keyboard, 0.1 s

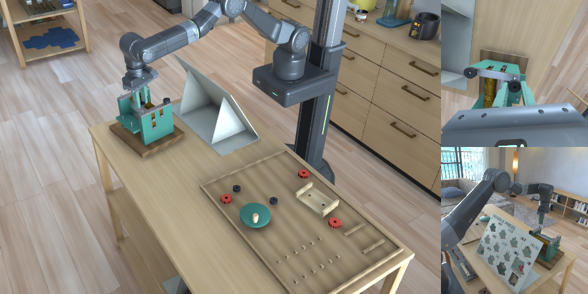R -290 860 1330, 0 100 0, -55 0 -83, 27. Base. Camera 1073, 0 63 78, 100 0 0

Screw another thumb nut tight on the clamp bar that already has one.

> f2 x14
